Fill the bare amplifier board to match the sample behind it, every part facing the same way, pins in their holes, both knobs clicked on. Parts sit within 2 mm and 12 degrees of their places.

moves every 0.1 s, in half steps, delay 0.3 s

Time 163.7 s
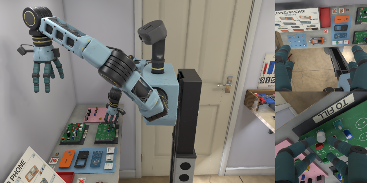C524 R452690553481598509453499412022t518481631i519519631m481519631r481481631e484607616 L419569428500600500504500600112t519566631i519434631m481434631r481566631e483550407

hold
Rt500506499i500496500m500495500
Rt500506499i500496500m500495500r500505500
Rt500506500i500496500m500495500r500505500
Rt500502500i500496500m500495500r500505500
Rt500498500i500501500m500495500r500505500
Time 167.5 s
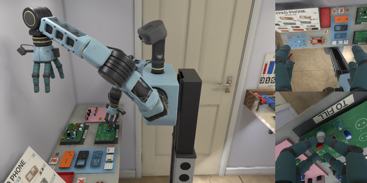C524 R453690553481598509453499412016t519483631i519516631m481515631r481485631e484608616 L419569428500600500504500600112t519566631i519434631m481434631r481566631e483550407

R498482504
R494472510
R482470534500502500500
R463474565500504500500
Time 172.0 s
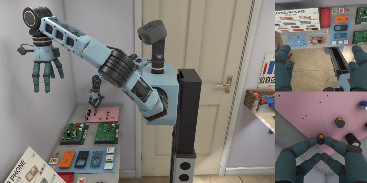C524 R412691619484598512440500420010t519486631i519512631m481506630r481494630e491605619 L419569429500600500504500600112t519566631i519434631m481434631r481566631e483550407

R554468351
R559482340
R558492336e468494489
R559498334e453494479
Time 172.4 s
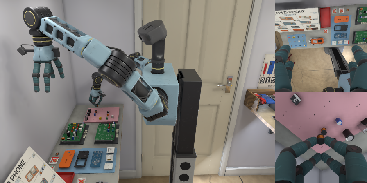C524 R418683603484598512440500420010t519486631i519512631m481506630r481494630e495603621 L419569429500600500504500600112t519566631i519434631m481434631r481566631e483550407

R562504333e437496468
R562510333e425500456
R563524334
R561538339
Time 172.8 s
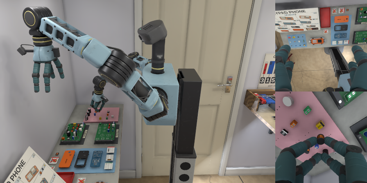C524 R426682578483598512440500420010t519486631i519512631m481506630r481494630e489602619 L419569429500600500504500600112t519566631i519434631m481434631r481566631e483550407

R553548360
R543550388
R530542426
R517528459
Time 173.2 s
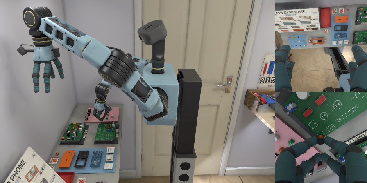C524 R435687553484598513440501420010t519486631i519512631m481506630r481494630e476604610 L419569428500600500504500600112t519566631i519434631m481434631r481566631e483550407

hold
R504506495
hold
hold
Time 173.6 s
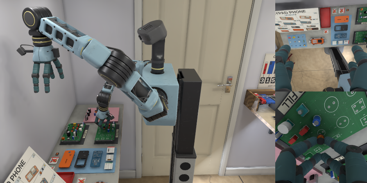C524 R438692544484598512440500420010t519486631i519512631m481506630r481494630e470608604 L419569428500600500505500600112t519566631i519434631m481434631r481566631e483550407

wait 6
R503500503
R503502503497500501500
hold
R502504501
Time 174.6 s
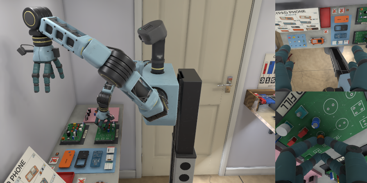C524 R438693544484598512440500420010t519486631i519512631m481506630r481494630e470608604 L419569428500600500504500600112t519566631i519434631m481434631r481566631e483550407

R502504501
R502504501
R502504501
R502504501
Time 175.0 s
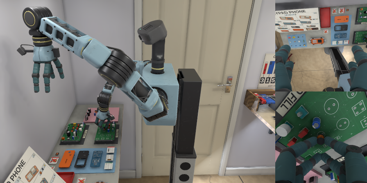C524 R439693544484598511440499420010t519486631i519512631m481506630r481494630e470608604 L419569428500600500504500600112t519566631i519434631m481434631r481566631e483550407

R502506501
R502506501
R502506501
R502508501
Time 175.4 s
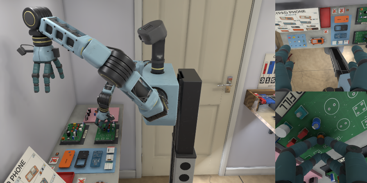C524 R439694544484598511440499420010t519486631i519512631m481506630r481494630e470609604 L419569428500600500504500600112t519566631i519434631m481434631r481566631e483550407

R502498501
R502498501
hold
hold
hold
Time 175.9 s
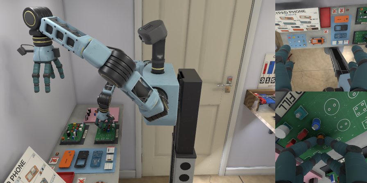C524 R439694544484598510440499420010t519486631i519512631m481506630r481494630e470609604 L419569428500600500504500600112t519566631i519434631m481434631r481566631e483550407

hold
Rt500510496i500485494m500487494r500512494
Rt500511496i500484493m500486493r500513493
R501498498499500502500i500483493
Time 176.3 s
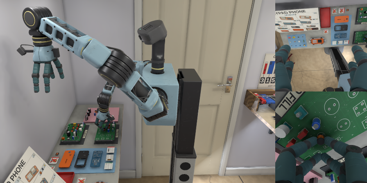C524 R439694544484598511440499420010t519486631i519512631m481506630r481494630e470609604 L419569428500600500504500600112t519566631i519434631m481434631r481566631e483550407

hold
R503500499
hold
R502502501
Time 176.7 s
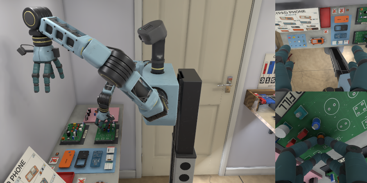C524 R438694544483598510440498420009t519487631i519512631m481506630r481494630e470609604 L419569428500600500504500600112t519566631i519434631m481434631r481566631e483550407

R502504501
R502504501
R502506501
hold
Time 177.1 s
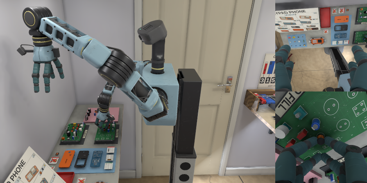C524 R438694544483598510440498420009t519487631i519512631m481506630r481494630e471609604 L419569428500600500504500600112t519566631i519434631m481434631r481566631e483550407

hold
hold
hold
Rt500506498i500490497m500492497r500508497
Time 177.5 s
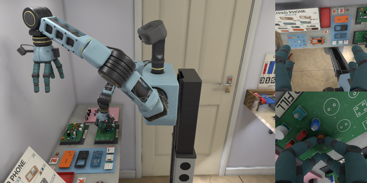C524 R438695544483598510440498420011t519486631i519513632m481506631r481494630e470610604 L419569428500600500504500600112t519566631i519434631m481434631r481566631e483550407

Rt500501500i500499500m500499500r500501500
Rt500498500i500502500m500502500r500498500
R502498501t500496500i500504500m500504500r500496500
R502494501t500494500i500505500m500509500r500491500
R502486501i500504499m500509500r500491500
R503470508502506501500t500499500m500508500
R502458520504514500500r500496500
R502452553510534497500r500497501
